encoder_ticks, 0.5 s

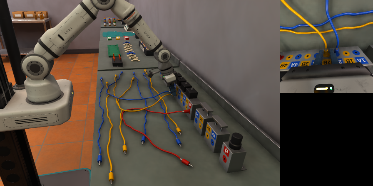R joints 0 43 97 -4 22 6, 703 -9 898, 33 -3 -94, 6 100 -1, 24. Torso joints 527. Base. Camera 303 -938 1377, 20 88 -44, 98 -22 1
2052,2534,3146,2007,2293,2119,24,527,0,0,2048

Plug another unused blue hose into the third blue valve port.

2071,2445,3233,1912,2305,2313,24,527,0,0,2048
